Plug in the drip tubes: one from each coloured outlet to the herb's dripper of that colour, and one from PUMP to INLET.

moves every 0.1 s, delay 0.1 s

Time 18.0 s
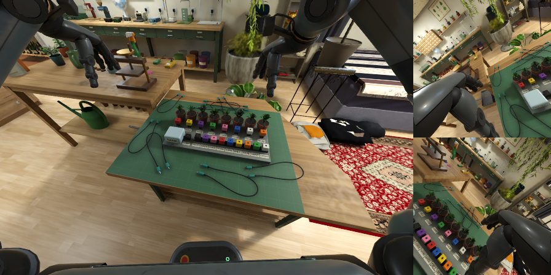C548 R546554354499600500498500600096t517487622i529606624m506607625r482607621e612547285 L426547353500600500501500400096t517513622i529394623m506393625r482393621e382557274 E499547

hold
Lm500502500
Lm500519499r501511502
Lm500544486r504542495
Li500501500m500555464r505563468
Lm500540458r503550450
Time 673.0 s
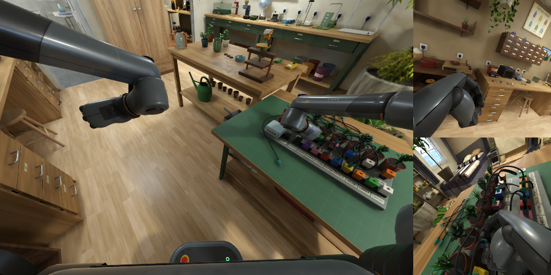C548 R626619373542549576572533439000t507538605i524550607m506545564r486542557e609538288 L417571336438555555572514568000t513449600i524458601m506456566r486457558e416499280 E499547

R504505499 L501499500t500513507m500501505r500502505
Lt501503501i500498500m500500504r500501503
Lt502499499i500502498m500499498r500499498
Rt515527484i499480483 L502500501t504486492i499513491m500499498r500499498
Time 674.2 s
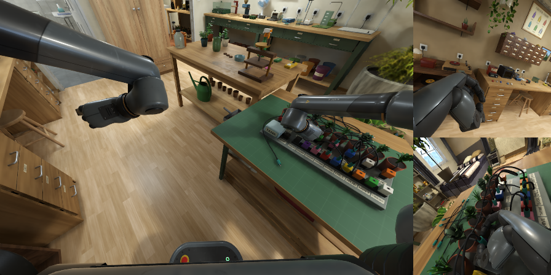C548 R626619373542549576572532439009t520528608i525564609m506544577r487540567e608538287 L417570336437555555572514568000t513461607i525446609m506456569r487459562e416499280 E499547

Rt498502500m500500499 Lt505481488i499518487m500499500r500500499
Rm500500498 Lt507475481i499522480m500500497r500500497
Rt498501500 Lt506481486i499517485
Lt501512507i501488508m500500497r500500497
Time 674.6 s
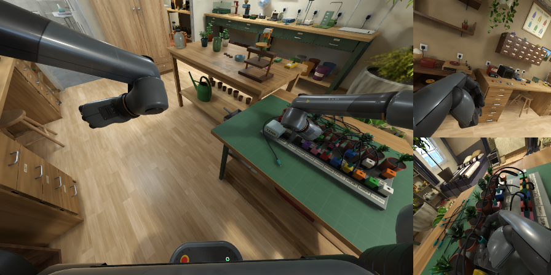C548 R626619373542549576572532439006t518530608i525562609m506544575r487540567e608538287 L417570336437555555572514568000t513447599i523461598m506455568r487459560e415499280 E499547

Lt500514509i501485511m500501500r500499500
Lm500501503r500500503
Lt500508504i500493504m500500505r500501505
Lt501499499i500501499m500499498r500499498
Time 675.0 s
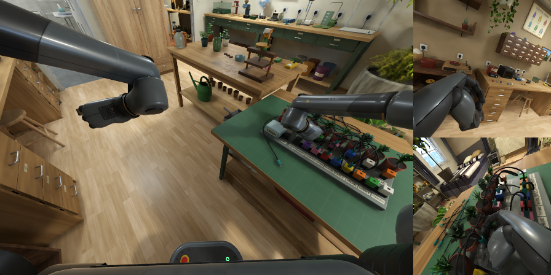C548 R626619373542549576572532439006t517530608i525562609m506544575r487540567e608538287 L417571336437555555572514568000t513460607i524447608m506456570r487459562e415499280 E499547

R500500500499499499500 Lt502490494i499510494m500500497r500500497
R500499499498498498500 Lt506480487i499518486m500500497r500499498
R500497499496497497500 Lt507477482i499520481m500500498r500499498
R500497499495497496500 Lt506484489i499514488m500500497r500499497
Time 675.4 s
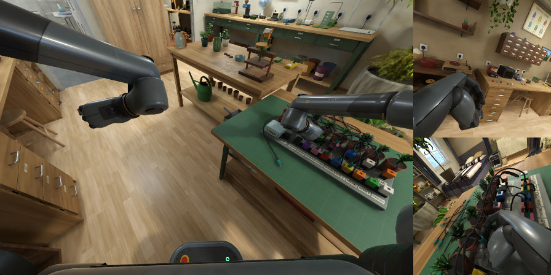C548 R626619372541551575575528440006t517530608i525562609m506544575r487540567e608537287 L417571336437555555572514568000t513448599i524459600m506456566r487458559e415499280 E499547

R500497499496497497500 Lt500513508i501487510m500500499r500500499
R499498499498498498500 Lt500514509i501485511m500501503r500501503
Lt500513507m500501506r500502506
Lm500500507r500501506
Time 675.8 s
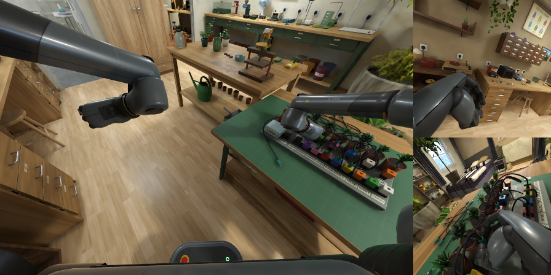C548 R625618372541552575577523441006t517530608i525562609m506544575r487540567e608537287 L417571336437555555572514568000t513457606i524448608m506456568r487459561e415499280 E499547

Lt501500500i500501499m500499500r500500501
Lt503486491i499514490
Lt506476483i498522481m500500497r500500497
Rt500503500i500496500 Lt507477483i499520482m500500497r500500497
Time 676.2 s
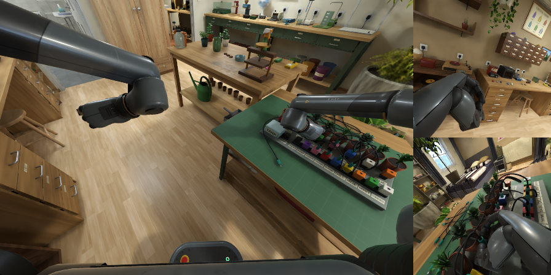C548 R625618372541552575577523441006t517530608i525562609m506544575r487540567e608537287 L417571336437555555572514568000t513455604i524452605m506456569r487459562e415499280 E499547

Rt500504500i500495500 Lt502503503i500497503m500500497
Rt500504500i500495500 Lt500514508i501485511m500501499r500499499
Rt500503500i500495500 Lm500501503r500500503
Rt501503498i500496498m500500499r500500499 Lm500501506r500501505
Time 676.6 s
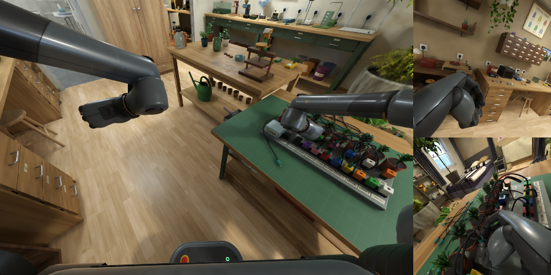C548 R625618372541552575577523441001t517533608i525557610m506544575r487540567e608537287 L417571336437555555572514568000t512455604i524451606m506456567r487459560e415499280 E499547

Rt501510495i499490494m500500497r500500497 Lt502500500i500500499m500500502r500500501
Rt503517491i499484489 Lt503489494i499510493m500499498r500499498
Rm500500497r500500497 Lt505479486i498519485m500500497r500500497
Rt503516492m500500497r500500497 Lm500500497r500500497
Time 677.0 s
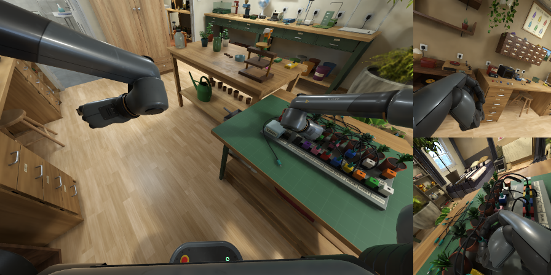C548 R625618372541552575577523441000t516534607i525556609m506544572r487540564e608537287 L417571336437555555572514568000t513453603i524453605m506456568r487459560e416499280 E499547

R501501500i499484490m500500497r500500497 Lt504489494i499510493m500500497
Rm500500497r500500497 Lt501513507i501487509r500499498
Rt504516492m500500497r500500497 Lt500513507m500500502r500500502
Lt500512506m500501505r500501505
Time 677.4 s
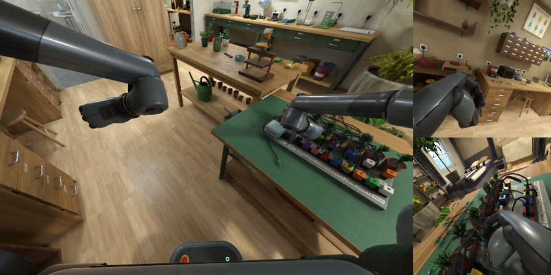C548 R626618372541552575577523441000t516535607i525555609m506544568r487540560e608537287 L417571336437555555572514568000t513453603i524453605m506456566r487458559e416499280 E499547

Rt504517492i499484489m500500497r500501498 Lt500508504m500500506r500501506
Lt501499500i500501499m500500503r500500503
R502501499t505522488i498480485m500501498r500501499 Lt504485491i499514490m500499500r500500499
R501501499t507528482i498475478m500501498r500501499 Lt507476483i499522481m500500497r500500497
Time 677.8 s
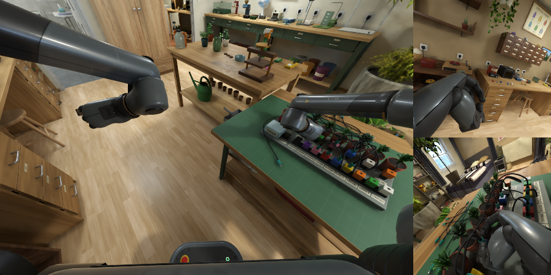C548 R626618372541552575577523441000t516535607i525555609m506544565r487541558e608537287 L417571336437555555572514568000t513456605i524450606m506456571r487459563e416499280 E499547

Rr500501499 Lt507477483i499520482
R502501498i498474478r500501499 Lt502501502i500498502m500500497r500500497
R503503498t508528482r500501499 Lt500513508i501486511r500499498
R503506497 L501499500m500501502r500500502
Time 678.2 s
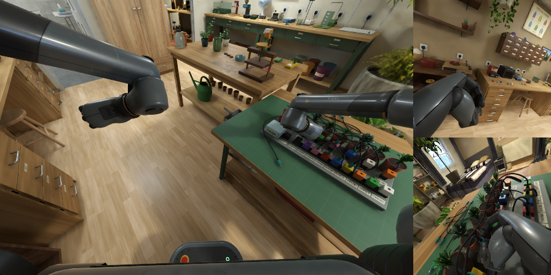C548 R625618373541552575577524441000t513535607i525554610m506545564r486542557e608537287 L417571336437555555572514568000t513450602i524456603m506456568r487459560e416499280 E499547

R503509496499501500500 Lt500511505i501489506m500501504r500500504
R504513496 Lt501505502i501495502m500500504r500501504
R504516496 L502500501t502498499i500502498m500500497r500499498
R504517495 Lt504486492i499514490m500500497r500500497
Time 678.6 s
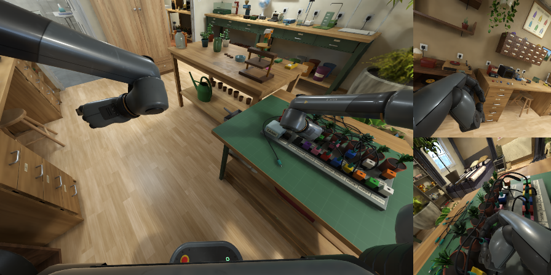C548 R626618373542551575577524441000t512535606i524553609m506545564r486543556e609538288 L417571336438555555572514568000t513459606i524448608m506456571r487459563e417499281 E499547

R504519494 Lt506477484i498521482m500500497
Lt506479485i499519484m500500497r500500497
R504518495 Lt505488492i499511492
Lt501513508i501486510r500499499
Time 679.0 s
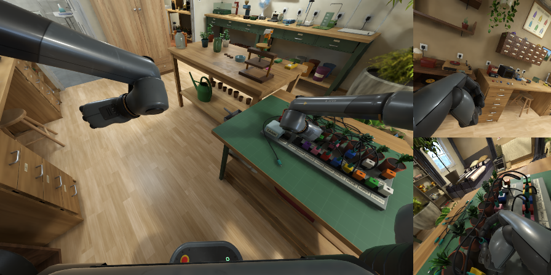C548 R626619373541551575577524441000t512535607i524553609m506545564r486543556e609538289 L417571336438555555572514568000t514447599i524460599m506456566r487459559e417499281 E499547

Lt500514508m500500503r500500503
Lm500500506r500501505
R503512496498500500500t509527483i498477479r500500501 Lm500500506r500501506
R501505498499500500500t507517492i499487489m500499504r500499504 Lt501502501i500498500m500500502r500500502
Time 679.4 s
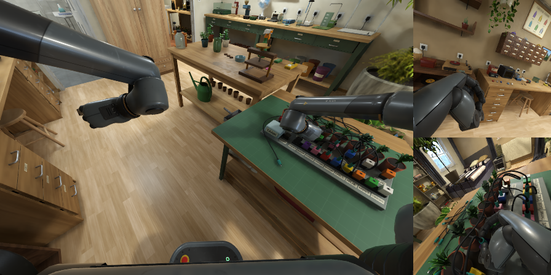C548 R626619373541551575577525441000t512535607i524553609m506545564r486543556e609538288 L417571336438555555572514568000t513460607i524447609m506456571r487460563e416499281 E499547

R500501499500500499500t505503499i500502497m500501507r500500506e498496501 Lt502490494i499510493
R500500500t505496501i501508500m500499510r500498508 L501499500t506479486i499519485m500500498r500500498
R500500499t505495501i501508500r500498507 Lt507475481i499522480m500500497r500500497
R500499498i501507500 Lt506482488i499515487m500500497
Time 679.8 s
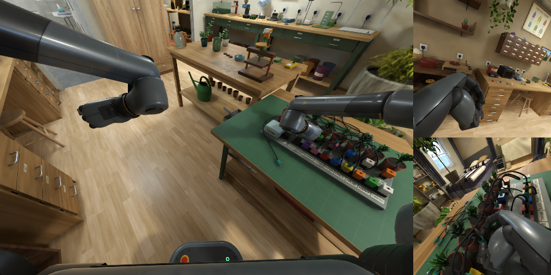C548 R625619372542551575577524441003t517532608i525560609m506544573r487541565e607537288 L417570336437555555572514568000t514448600i524459600m506456569r487459562e415499280 E499547

R498497496t502497500i500502500 Lt501512507i501487509m500500497r500500497
R495495493500499500500 Lt500514508m500501499r500499500
R492490489t500501500 Lm500501503r500500503
R491483485t499501500i500499500 Lt501502501i500498501
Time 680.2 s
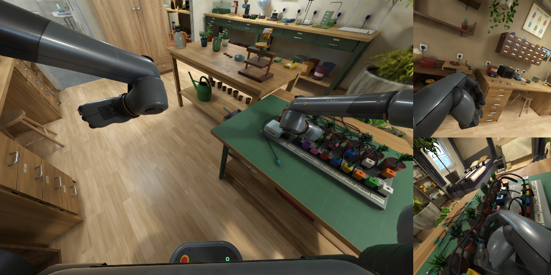C548 R623617369541551575578524442007t518529608i525562609m506543574r487540567e609535286 L417571336437555555572514568000t512457605i524449607m506456568r487459561e415499280 E499547

R493484487 Lt501500500i500499500m500500497r500500497
R497491493t499501500 Lt502491494i499508494m500500497r500500497
R500498498 Lt502494496i500506496m500500497
Lt501499500i500501500m500500497r500499497
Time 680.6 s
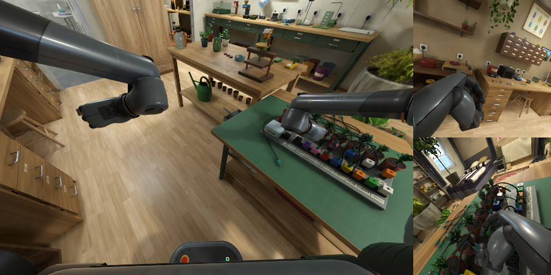C548 R621613366541551576578524442005t517531608i525562609m506543574r487540567e611533282 L417571336437555555572514568000t513455604i524451605m506456567r487459560e415499280 E499547

Lt500504503i500496503
Lm500499499r500499499
R499495499t500497500i500503500 Li500498501m500499502r500500501
R496485497498498502500 Lt503491495i500508494m500500503r500500503
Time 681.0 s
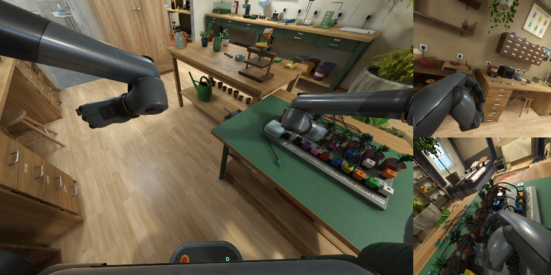C548 R621612365541551575578524442006t517530608i525562609m506543574r487540567e611533282 L417571336437555555572514568000t513459606i524447608m506456565r487458558e415499280 E499547

R492478494494495503500 Lt506481487i499518486
R488479489490493505500 Lt507476481i498522480m500500499r500499500
R485484487488491506500 L501500500t506483487i499516487m500500497r500499497
R484488487486490505500 Lt501513508i501487510
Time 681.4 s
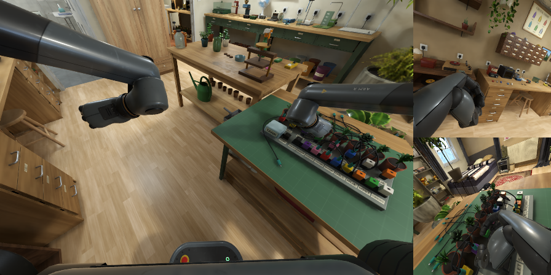C548 R616604361529563571582522447009t517528608i526565609m506543574r487540567e615528274 L417571336437555555572514568000t513447598i523461598m506455566r487457559e416499280 E499547

R484494489486490505500 L500500500t500514509i501485511m500501502r500501502
R484499489486490505500 Lm500501506r500502506
R483501488486490504500 Lt500510504i501491504m500500507r500502507
R483503487485490503500 Lt501501500i500500499m500499500r500500499
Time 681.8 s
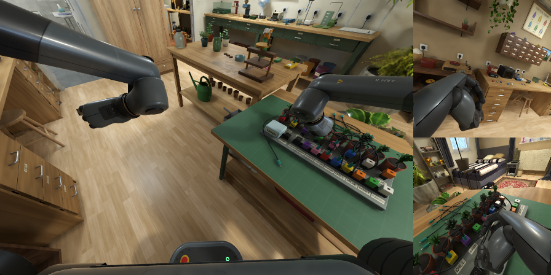C548 R608603356515579559588517455009t517528608i526565609m506543574r487540567e616527269 L417571336437555555572514568000t513460607i525447609m506457570r487459563e415499280 E499547

R484504488485491503500 Lt503489494i499510493r500499498
R484505488485491503500 Lt506479486i499519485m500500497r500500497
R484505488485490502500 Lt506477483i498520483m500500497r500499497
R484506488485490501500e496496505 Lt505485490i499514490m500500497
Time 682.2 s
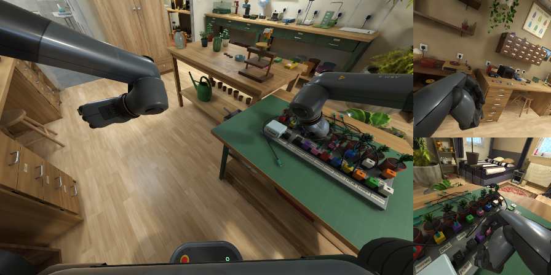C548 R600606350504591542593512465009t517528608i526565609m506543574r487540567e616527269 L417571336437555555572514568000t513448599i524459600m506456567r487459560e415499280 E499547

R483507488485490501500e494496508 Lt501513508i501487510m500500497r500499498
R483507489486490500500 Lt500514508i501485510m500501502r500501502
R484508489485490500500 Lt500513507m500501505r500502505
R484509488485491499500 Lt500509504m500501507r500501506
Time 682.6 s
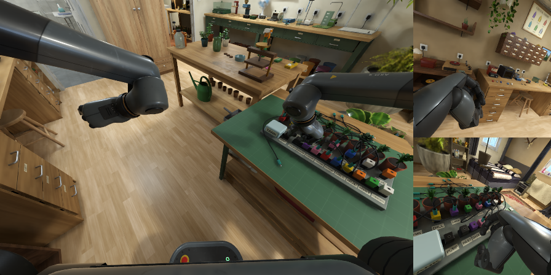C548 R593609344499598520597506478009t517528608i526565609m506543574r487540567e614525273 L417570336437555555572514568000t513457605i524449608m506456568r487459560e415499280 E499547

R484509488486491499500 Lt501502501i500499500m500500502r500500501
R483510488485490498500 Lt502489495i499510494r500500499
R483510489485490497500 Lt506479486i499519485m500500498r500500498
R483511489485491497500 Lt507475481i498522480m500500497r500499498
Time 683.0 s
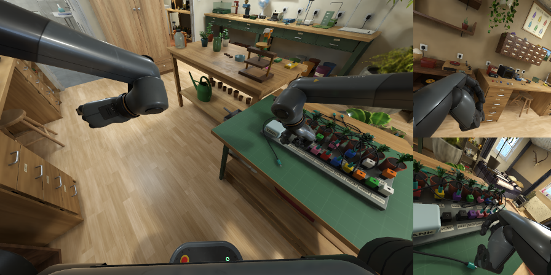C548 R586613338501600498600499491009t517528608i526565609m506543574r487540567e609526280 L417570336437555555572514568000t513454604i524452605m506456570r487459562e415499280 E499547

R485510489487491497500 Lt506483487i499515487m500500497r500500497
R488508491489492498500 Lt500513508i501487510m500500497r500499497
R491506494492495498500 Lm500501501r500500501
Lm500501504r500501504
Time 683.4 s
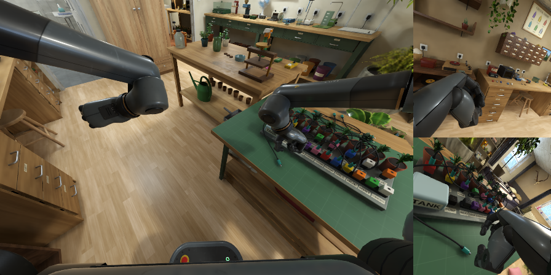C548 R580617334506598482600495503009t517528608i526565609m506543574r487540567e605527287 L417570336437555555572514568000t513452603i524454605m506456567r487458559e415499280 E499547

Li501491504m500500506r500501506
Lt501500499i500500499m500499498r500499499
Lt502489493i499511492m500500497r500499498
R500501499498502500500 Lt505479486i498520485m500500497r500500497
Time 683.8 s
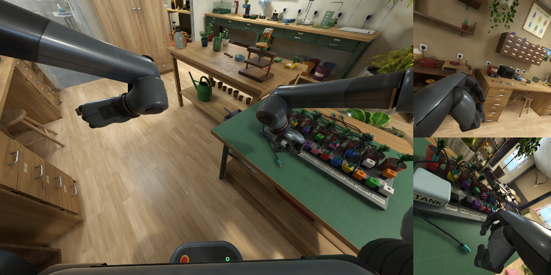C548 R580617334506598481600494503009t517528608i526565609m506543574r487540567e605527287 L417570336437555555572514568000t513457605i524450606m506456568r487458561e415499280 E499547

R500504500492505499500 Lt507478484i499520483m500500497r500500497
R501507501487508498500 Lt505486490i499512490m500500497
R501508500486510498500 Lt501513508i501486510m500500498
R501507500486510498500 Lt500514509m500501503r500500503
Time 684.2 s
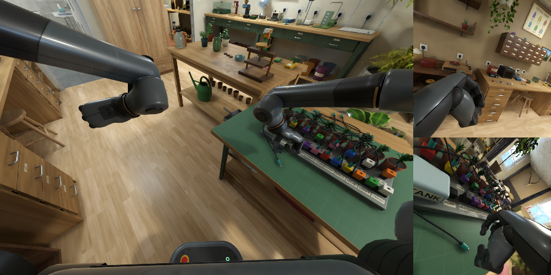C548 R580620333505594465599492493009t517528608i526565609m506543574r487540567e600530293 L417570336437555555572514568000t513449600i524458601m506456565r487458558e415499280 E499547

R501507500487509498500 Lt500513507m500500506r500501505
R501507499487509498500 Li501492504m500500507r500501506
R502508499486510497500e484513515 Lt501502500i500499499m500500502r500500502
R502513500489508498500 Lt503489494i499510493m500500499
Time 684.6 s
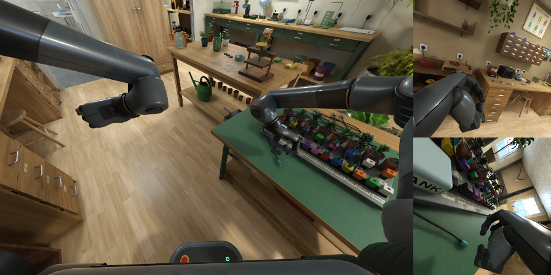C548 R581622332502585447597486481009t517528608i526565609m506543574r487540567e594537300 L417570336437555555572514568000t513461607i525447609m506456572r487459564e415499280 E499547

R500522500494504499500 Lt506479486i499519485m500500497r500500497
R500527500 Lt507475482i499521481m500500497r500500497
R500524500 Lt506482488i499516487m500500497
R500517499 Lt501512507i501488509m500500497r500500497
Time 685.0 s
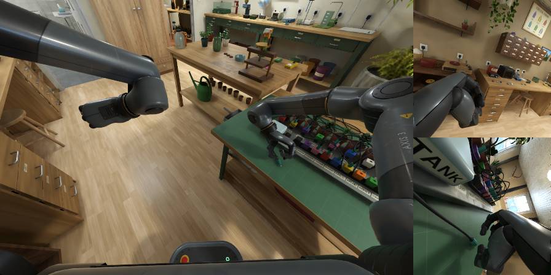C548 R581632332501581442596484478009t517528608i526565609m506543574r487540567e590544304 L417570336437555555572514568000t514447599i524460599m506456568r487459561e415499280 E499547

R500512500 Lt500514508i501486510m500501500r500499500
R500508500 Li501487508m500501503r500500503
Lt500509504i501491504m500500505r500501505
Lt501501500i500499500m500499498r500500499
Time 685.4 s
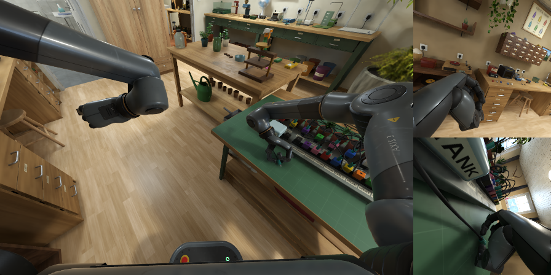C548 R581636332501582442596484478009t517528607i526565609m506543574r487540567e590546304 L417570336437555555572514568000t513460607i525447608m506457570r487459563e416499280 E499547

Lt502489494i499511493m500500498
Lt506479486i499520485m500500497
Rt501505500i500495500 Lt507477483i499520482m500500497r500499497
L500500500t505485490i499513489
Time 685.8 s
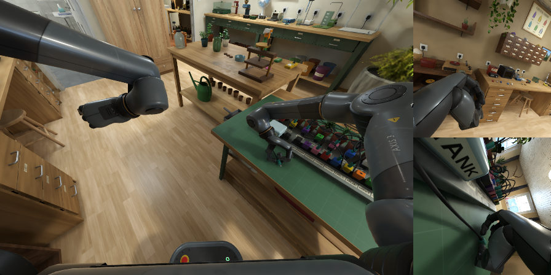C548 R581636332501582442596484478008t517529607i525564609m506543574r487540567e590546304 L417570336437555555572514568000t514448599i524460599m506456567r487458559e416499280 E499547

Ri500495500 Lt500513508i501487510m500499498
Ri500495500 Li501485510m500501503r500501503
Lt500513507m500501506r500502505
Rt500502500i500496500 Lt501508503i501493503m500501507r500501506
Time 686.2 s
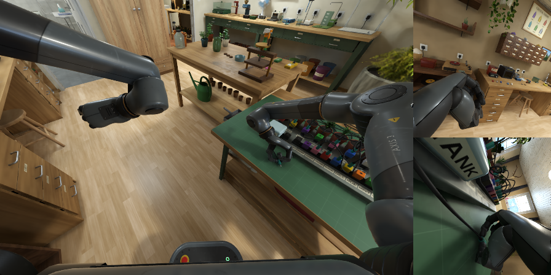C548 R581636332501582442596484478001t518533607i525559608m506543574r487540567e590546304 L417570336437555555572514568000t512455604i524451606m506456567r487459560e415499280 E499547

Rt501502498i500496498r500500499 Lt502498499i500503498m500499500r500500501
Rt501509495i499491495m500500497r500500497 Lt504484490i499515489m500499498r500499498
Rt502514492i499486491 Lt506476483i498522482m500500497
Rt502513494i499487492m500500497r500500497 Lt506479484m500500497r500500497
